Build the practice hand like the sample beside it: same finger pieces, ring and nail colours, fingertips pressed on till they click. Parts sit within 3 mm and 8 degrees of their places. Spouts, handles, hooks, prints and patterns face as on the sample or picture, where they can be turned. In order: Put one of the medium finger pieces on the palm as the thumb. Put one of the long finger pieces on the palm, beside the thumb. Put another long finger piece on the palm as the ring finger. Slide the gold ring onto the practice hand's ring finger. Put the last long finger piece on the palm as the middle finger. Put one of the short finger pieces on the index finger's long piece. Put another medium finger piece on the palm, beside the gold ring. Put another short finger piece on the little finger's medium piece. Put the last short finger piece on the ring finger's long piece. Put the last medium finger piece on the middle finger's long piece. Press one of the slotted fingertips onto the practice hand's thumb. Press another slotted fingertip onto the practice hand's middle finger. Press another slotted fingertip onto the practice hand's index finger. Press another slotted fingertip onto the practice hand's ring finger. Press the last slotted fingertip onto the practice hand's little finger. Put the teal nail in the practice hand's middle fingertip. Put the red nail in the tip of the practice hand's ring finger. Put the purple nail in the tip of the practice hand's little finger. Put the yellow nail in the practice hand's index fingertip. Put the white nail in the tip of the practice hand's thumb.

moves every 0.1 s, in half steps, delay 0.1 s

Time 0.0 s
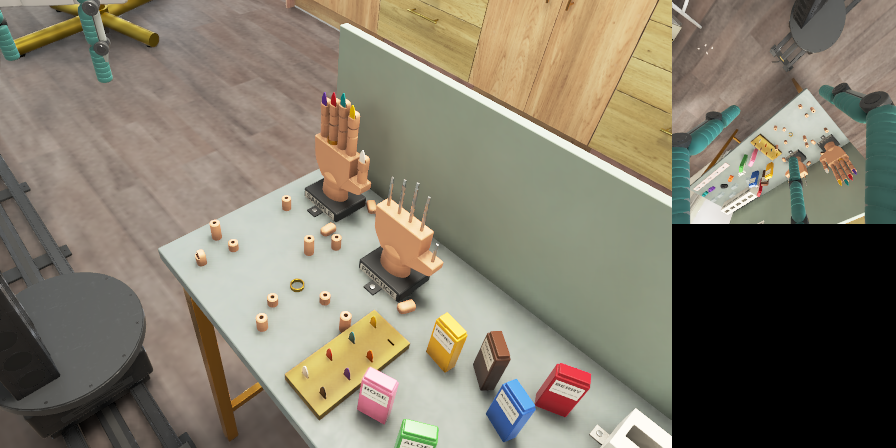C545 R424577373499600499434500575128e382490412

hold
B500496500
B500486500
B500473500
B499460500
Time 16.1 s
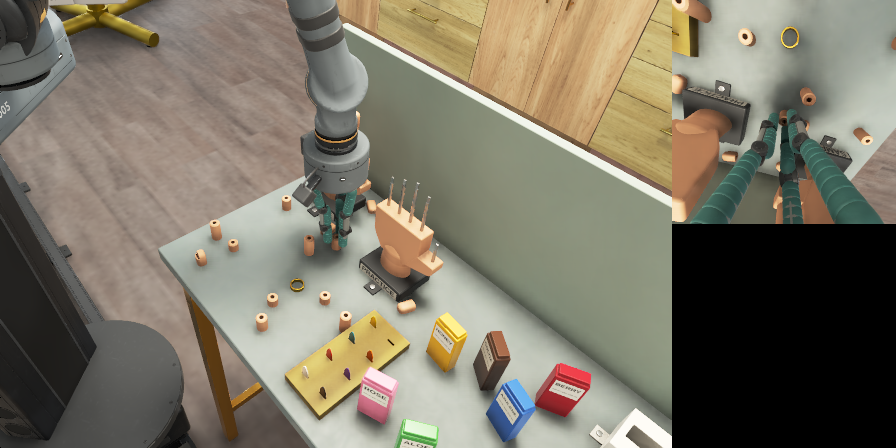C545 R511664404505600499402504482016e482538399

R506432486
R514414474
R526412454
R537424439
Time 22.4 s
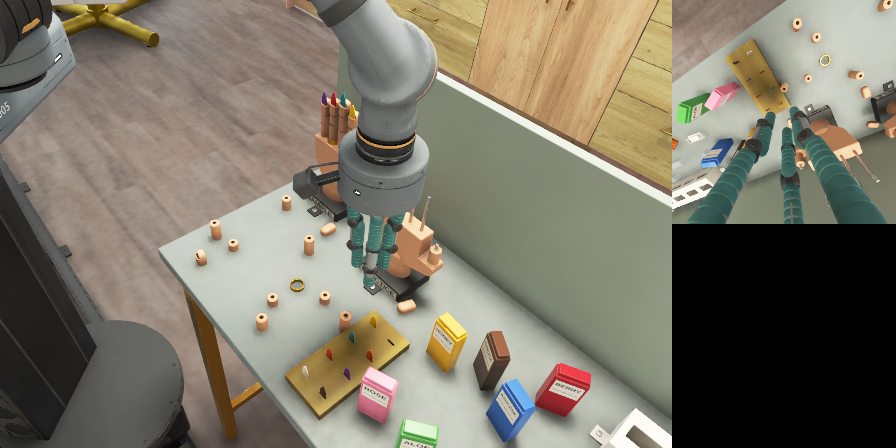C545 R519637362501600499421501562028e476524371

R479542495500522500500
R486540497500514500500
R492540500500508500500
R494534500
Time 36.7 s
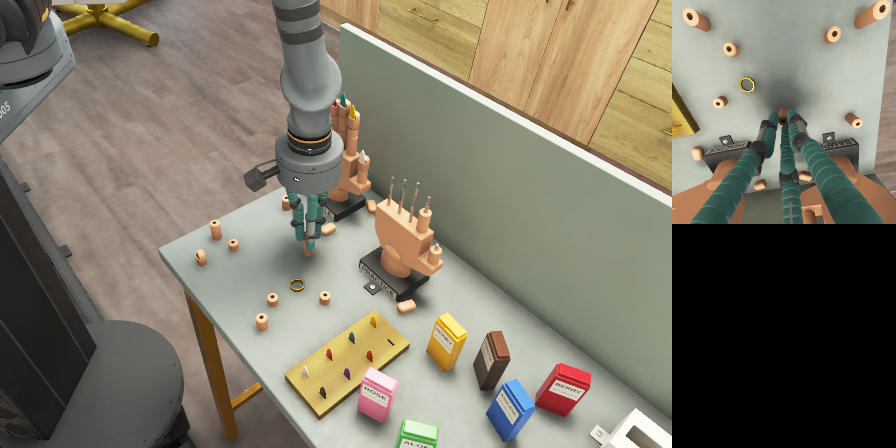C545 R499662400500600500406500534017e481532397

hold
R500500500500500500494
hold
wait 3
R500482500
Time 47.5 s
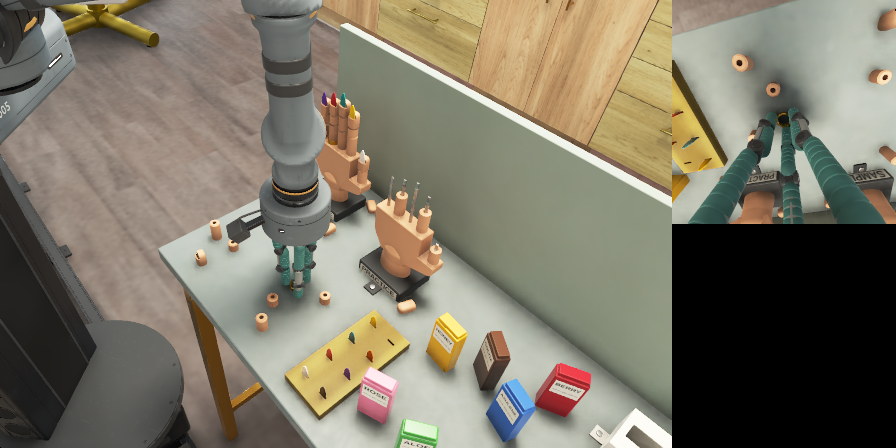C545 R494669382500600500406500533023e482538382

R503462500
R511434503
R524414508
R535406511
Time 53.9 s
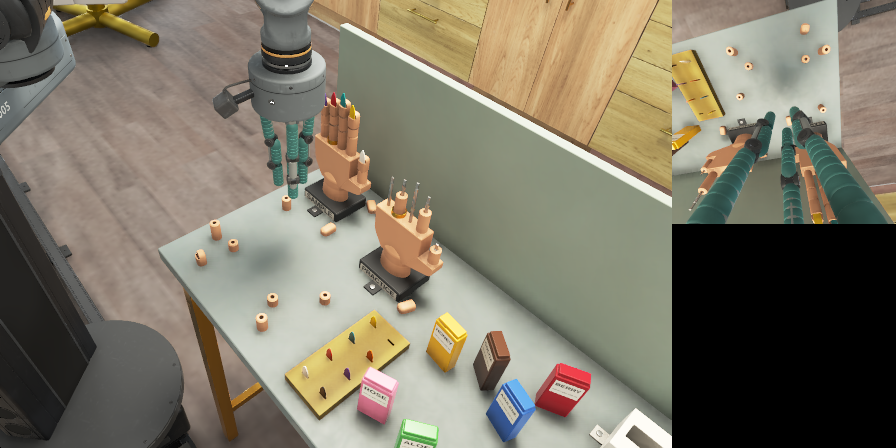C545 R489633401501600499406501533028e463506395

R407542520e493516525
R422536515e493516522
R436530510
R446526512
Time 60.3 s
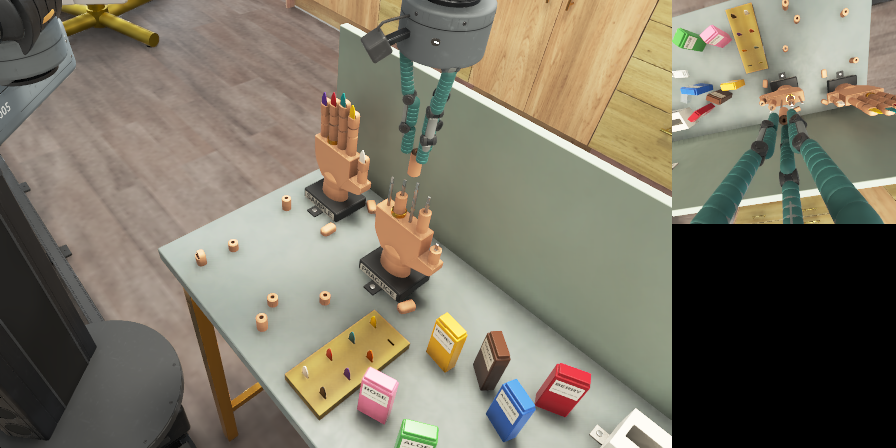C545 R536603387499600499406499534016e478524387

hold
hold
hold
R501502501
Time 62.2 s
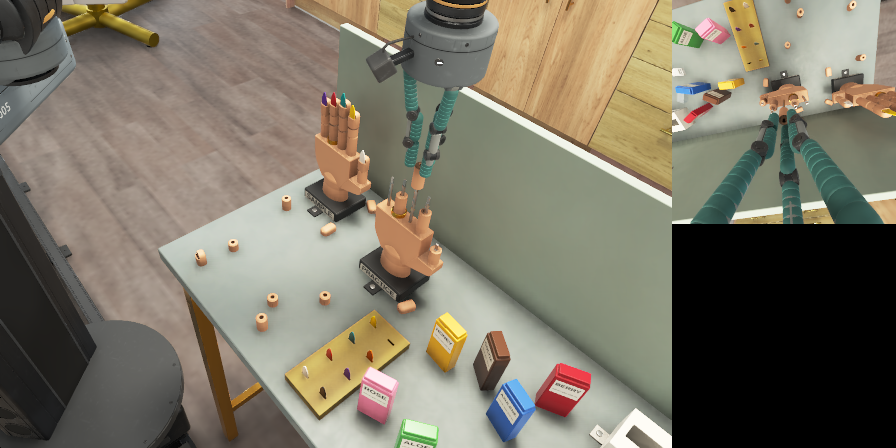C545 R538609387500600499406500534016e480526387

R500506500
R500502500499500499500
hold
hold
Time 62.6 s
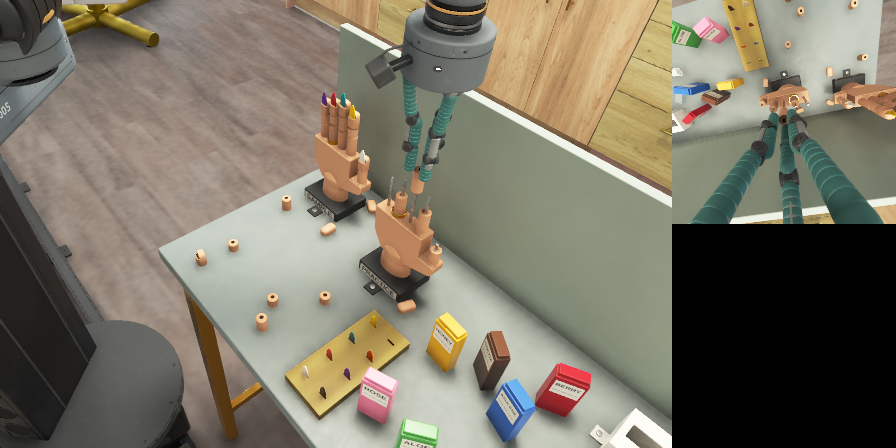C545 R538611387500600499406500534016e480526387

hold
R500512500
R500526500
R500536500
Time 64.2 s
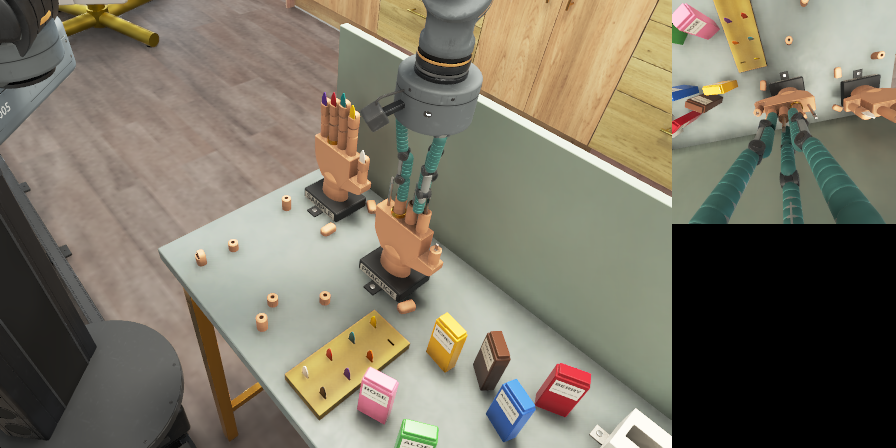C545 R538625387500600499406500534022e482532387

R497438500
R492424497
R474438489
R457466480501500501506
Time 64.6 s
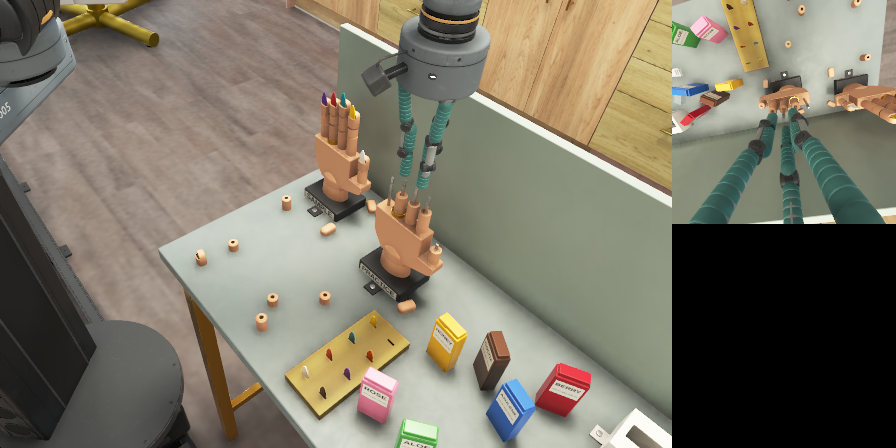C545 R536611386501600499406501533022e479526387

R444504475
R439538472
R440566476e476488471
R446580479e487504474
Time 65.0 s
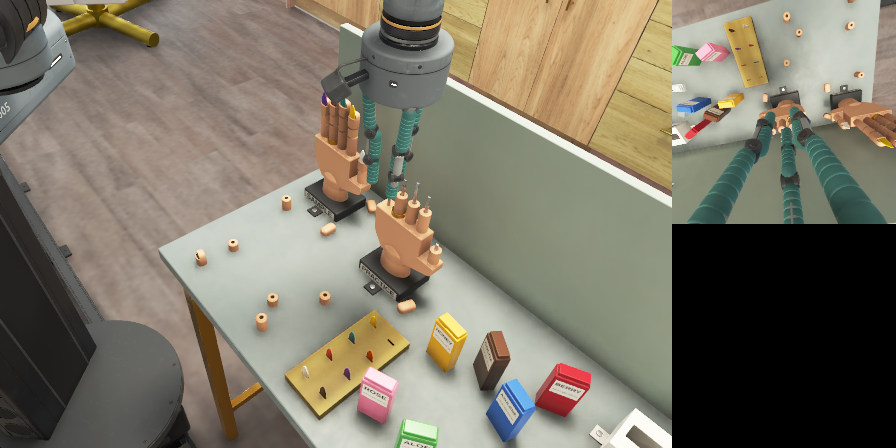C545 R524615381500600499406501533027e471516382

R450586478e499516479
R455586481e505522482
R458586484
R464578484
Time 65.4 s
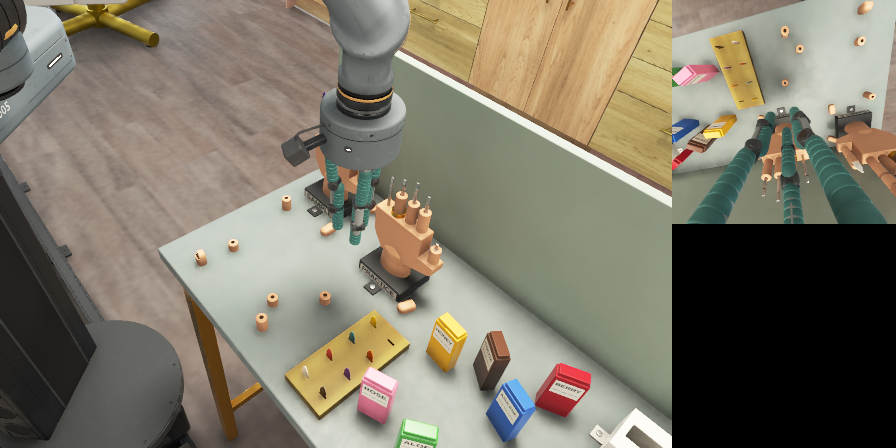C545 R514634377500600500406500533027e470519377

R472564488
R481550491
R485544495
R487540495
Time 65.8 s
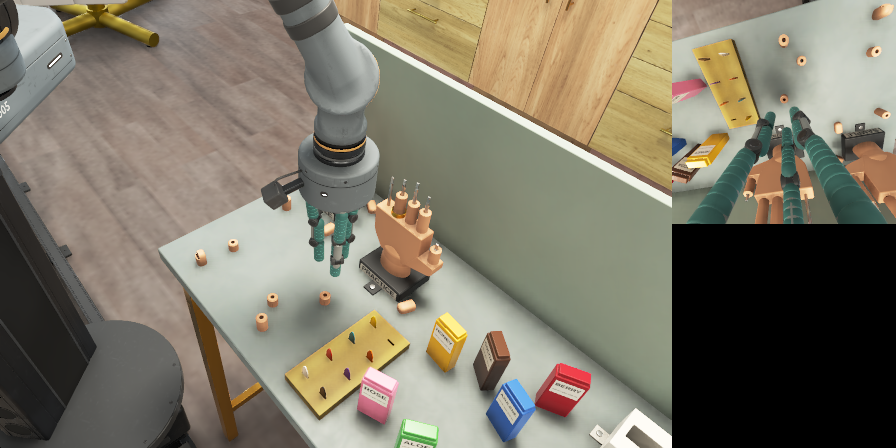C545 R508647375500600500406500533028e473525375

R490540495
R494538497
R497532500
R500524500
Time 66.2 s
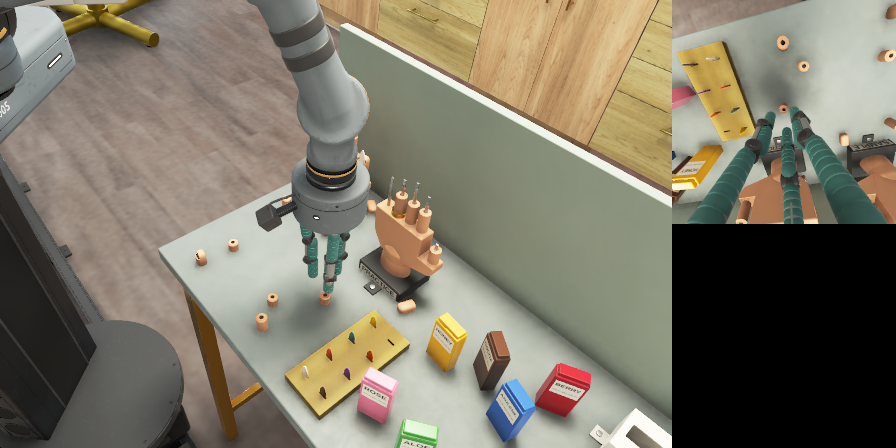C545 R506656374500600500406500533027e475531374

R500512500
hold
hold
hold
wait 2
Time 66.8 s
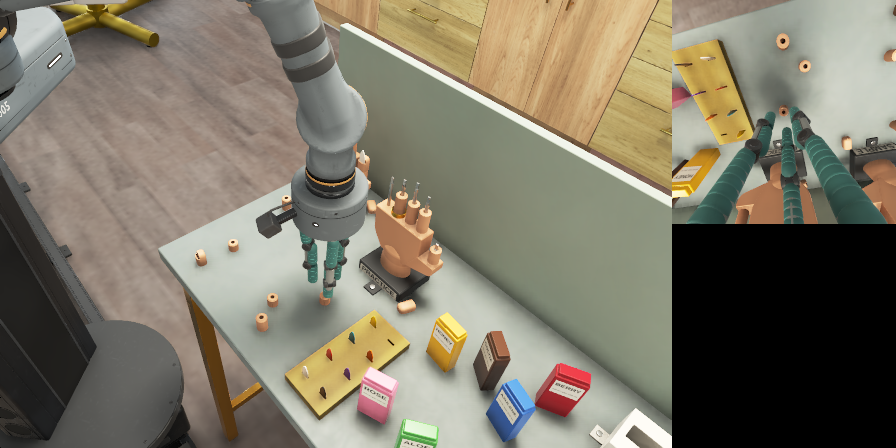C545 R506658374500600500406500533027e476533374

hold
R500512500
R500524500
R500532500
R500532500
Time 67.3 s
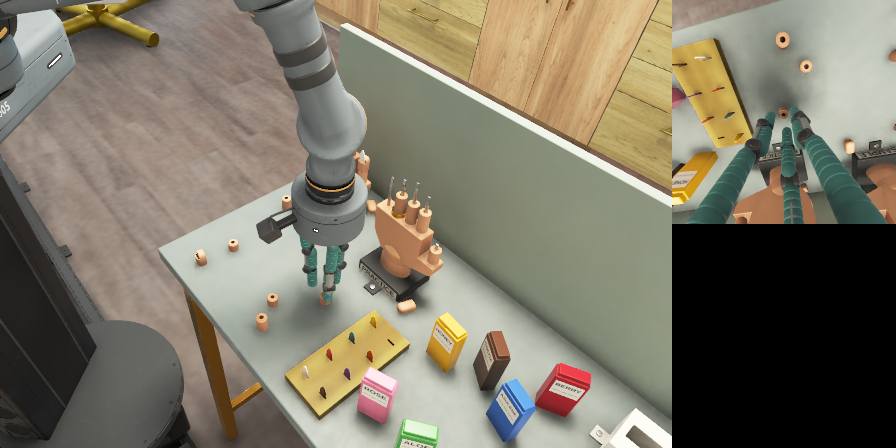C545 R506662374500600500406500533028e477536374

R501526499
R500520500
hold
R500502500
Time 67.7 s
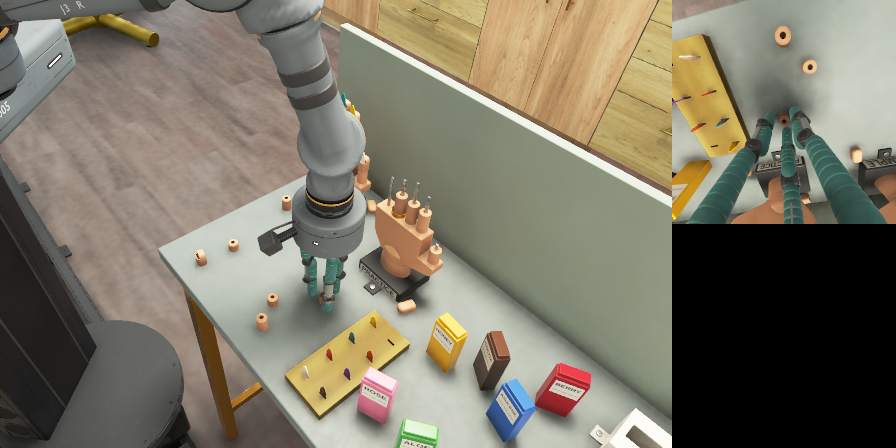C545 R506667374500600500406500533028e479541374

hold
R500500500500502500485
hold
hold
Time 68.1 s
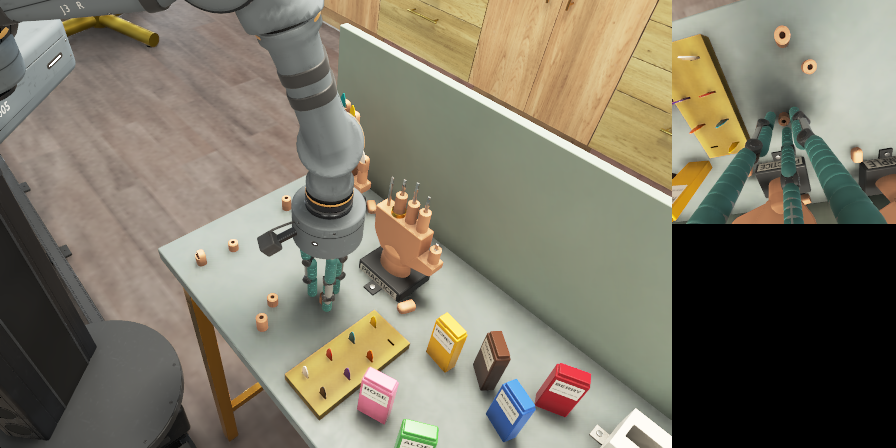C545 R506667374500600500406500534025e479541374

hold
hold
hold
R500500500500500500494
hold
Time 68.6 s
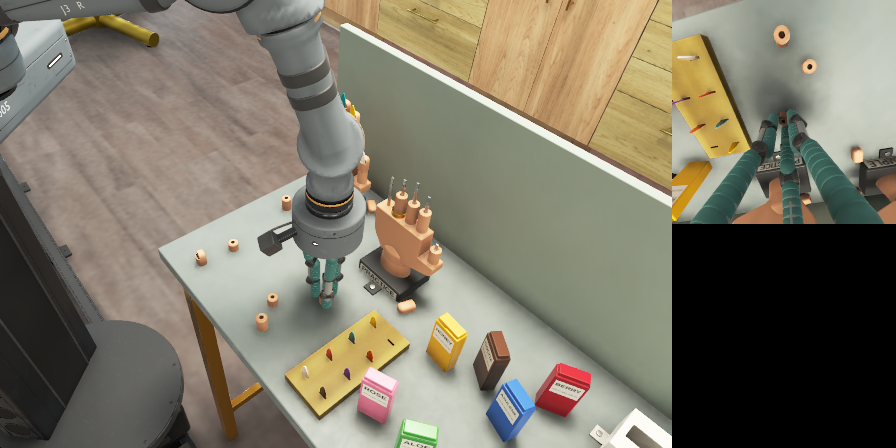C545 R506667374500600500406500534017e479541374

hold
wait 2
R500484500
R503462500
R510436502
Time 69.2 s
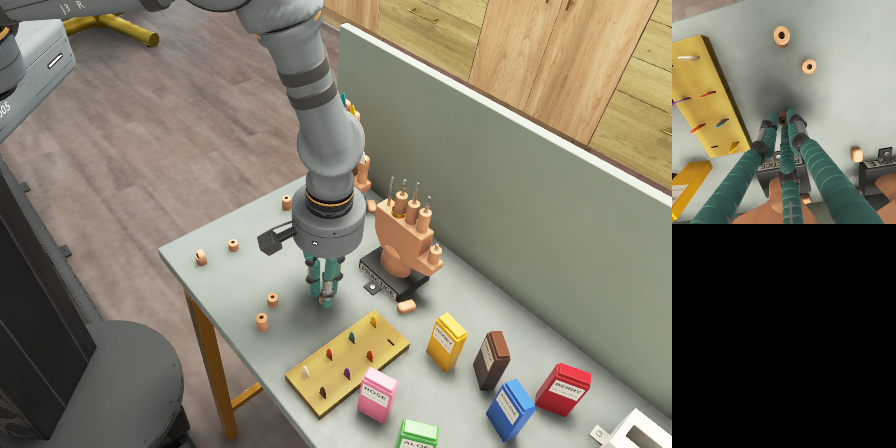C545 R506666374500600500406500534016e479540374

R520416506
R529406508
R538406509
R542408510
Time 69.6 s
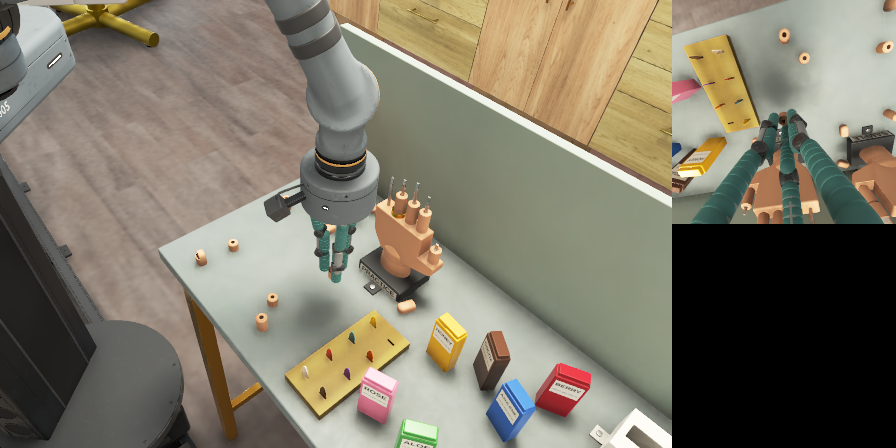C545 R510649375500600500406500534016e475528375

R545408513
R546408512
R549410512500498500500
R553412514
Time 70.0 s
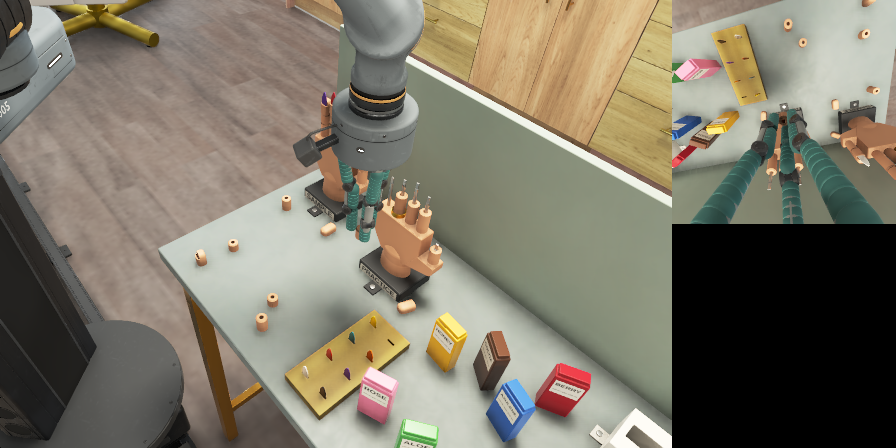C545 R519628377500600500406500534016e472520378

R557418515
R563438515
R563462515
R557490515
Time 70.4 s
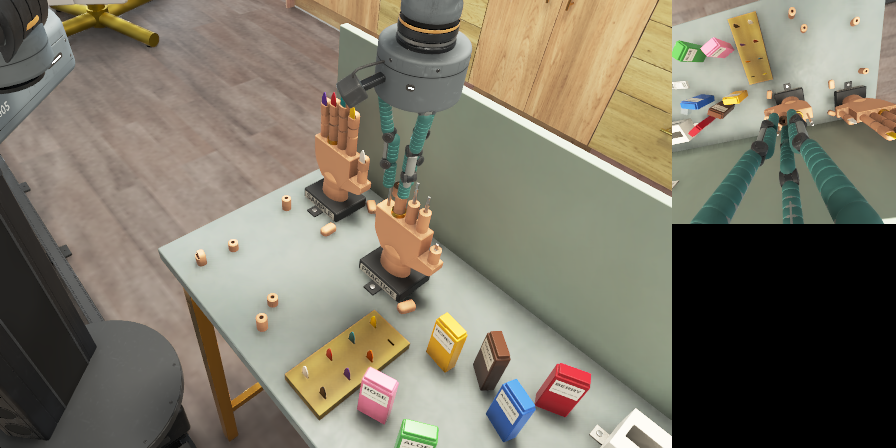C545 R531611380500600500406500534016e475521381

R548512510499500499500
R528522507
R510522502
R503512500
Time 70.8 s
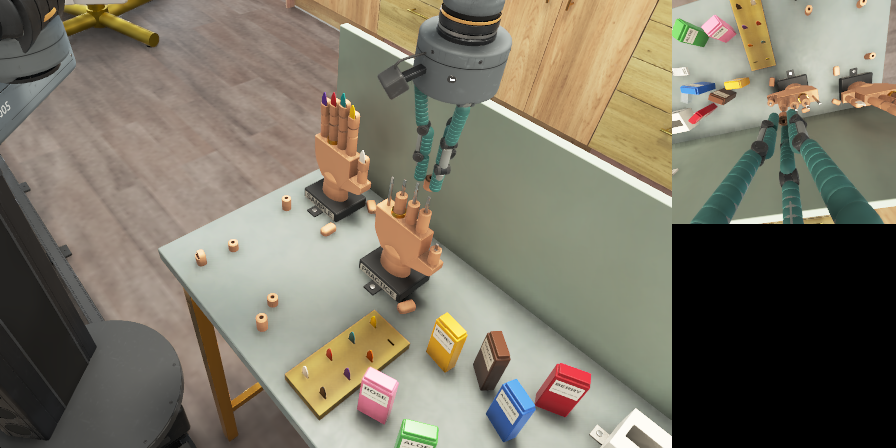C545 R541612382500600499406500534016e483532385

R501504499
hold
hold
hold
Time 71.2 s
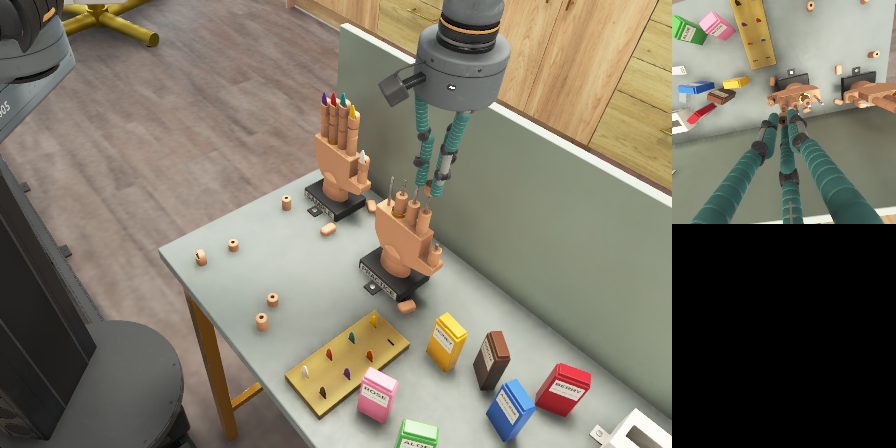C545 R541614382500600499406500534016e483532385

hold
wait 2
R500504500
R500508500
R499510501
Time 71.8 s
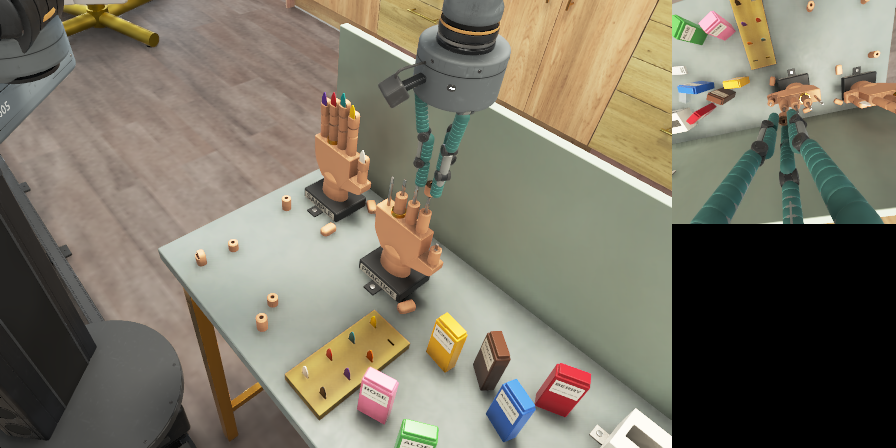C545 R541614382500600499406500534016e483532385

R499512501
R500512500
R500510500
R500510500
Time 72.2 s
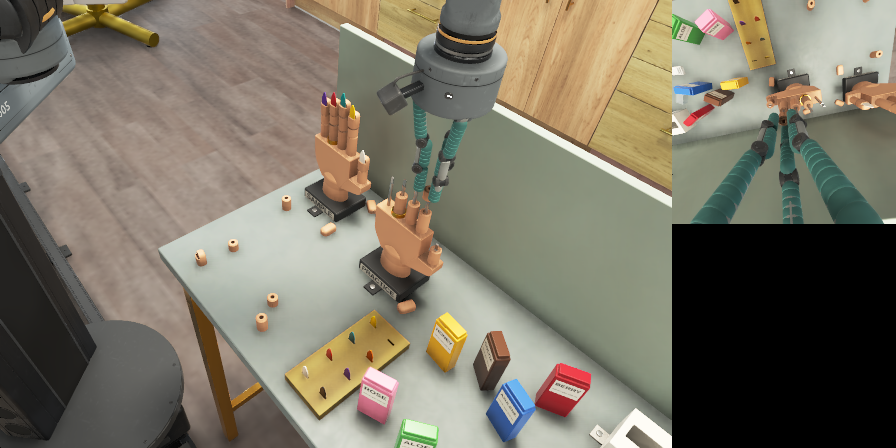C545 R541616382500600499406500534016e483533385

R501510499
R501510499
R500510500
R500512500
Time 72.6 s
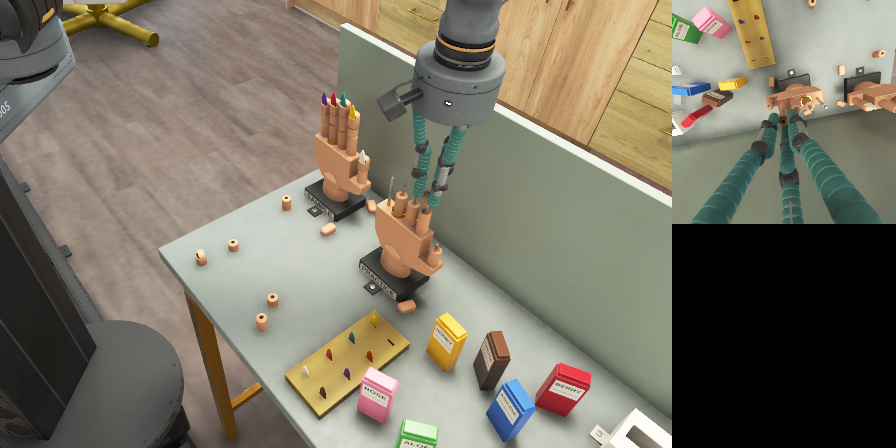C545 R541619382500600499406500534016e483534385

R500510500
R500510500
R500510500
R500510500
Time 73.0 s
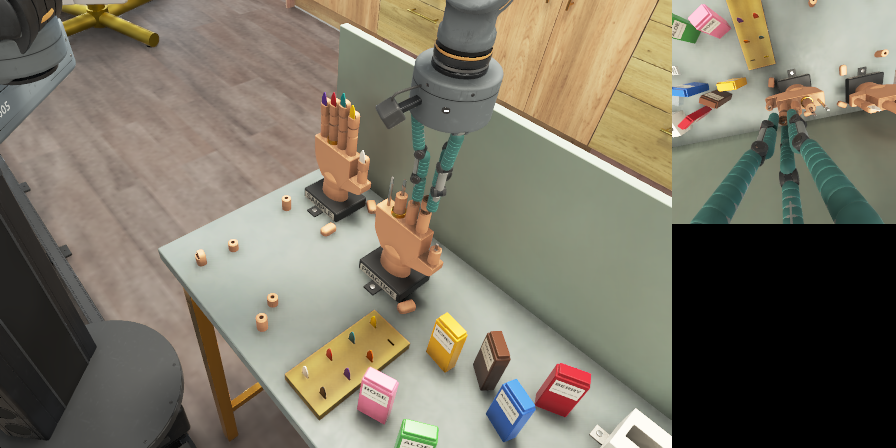C545 R541621382500600499406500534016e484535385

R500508500500500500510
R500506500500500500505
hold
hold
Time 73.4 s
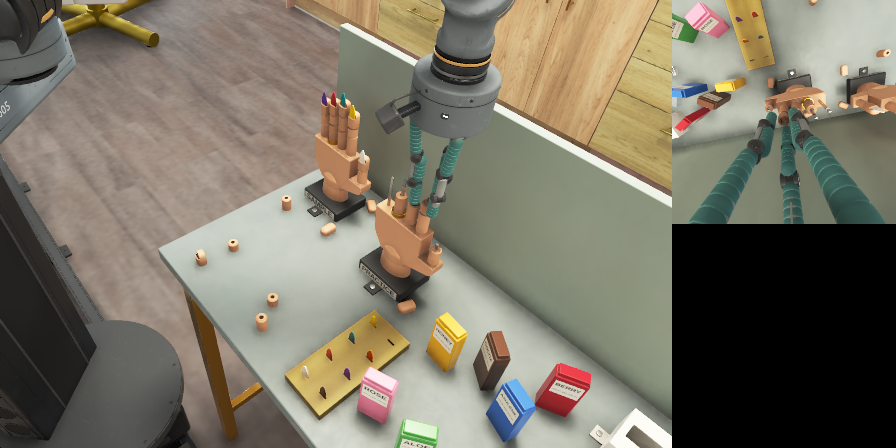C545 R541623382500600499406500534022e484536385

hold
hold
R500482500
R499466501
R494456505
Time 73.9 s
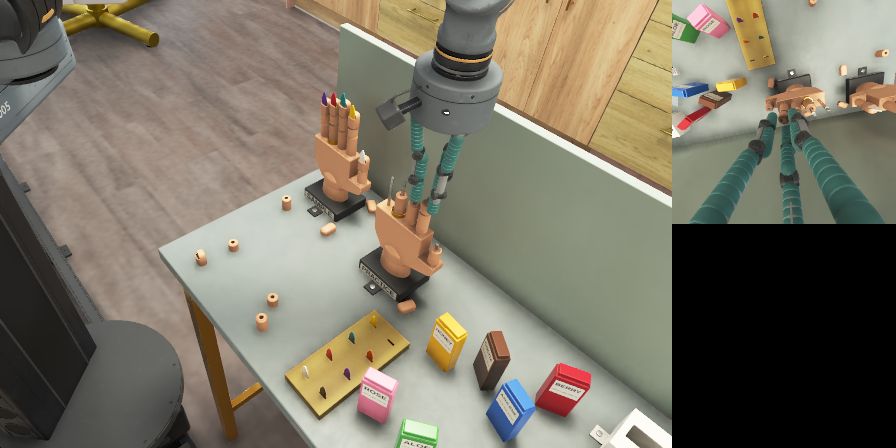C545 R542620382500600499406501534021e484535385

R487458512500504500506
R465476530499510501500
R441498549499514501500
R428518561500518500500e455446517
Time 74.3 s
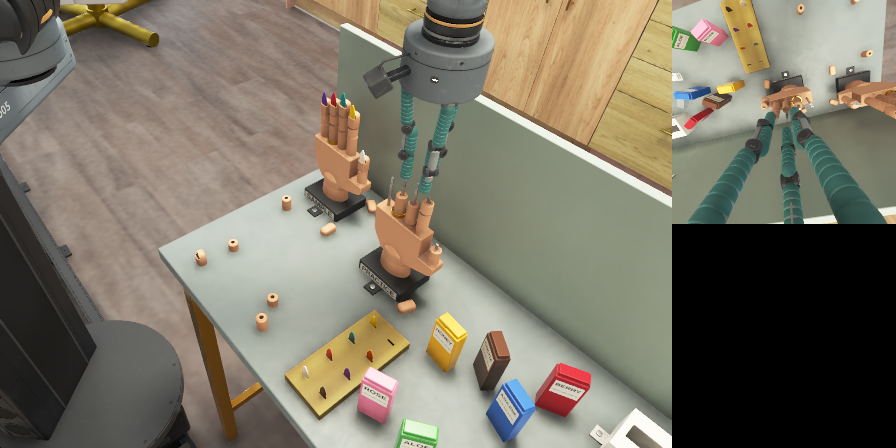C545 R536614387500600499408501538027e480527386

R425534561501520501500e460462518
R425544558501520501500e469472526
R430548559501520501500e473480527
R429550562501520501500
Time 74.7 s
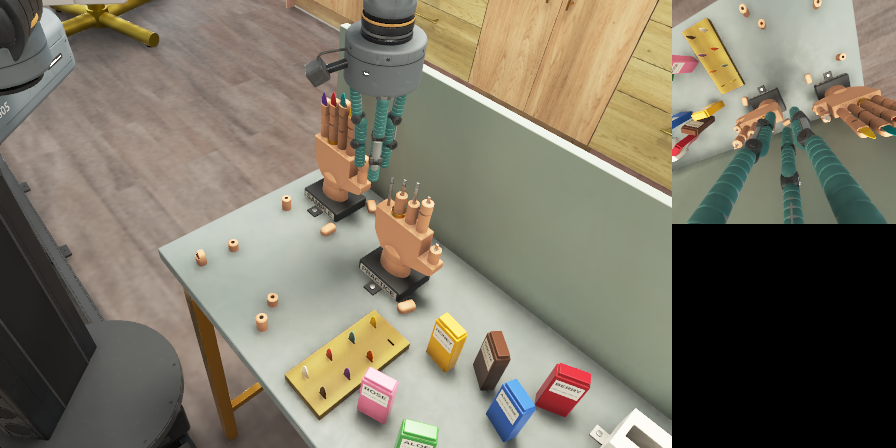C545 R520621400501600499414501551027e471517391

R428552558501520501500
R430552557501520501500
R431552558501520501500
R431552558501520501500
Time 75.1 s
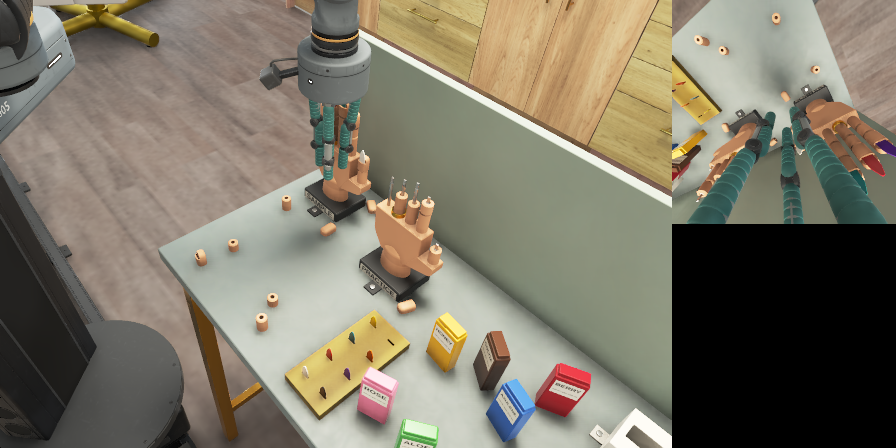C545 R505633414501600499423501563027e467516399

R434552555501518501500
R447546543500514500500
R459540532500512500500
R469536526501510501500
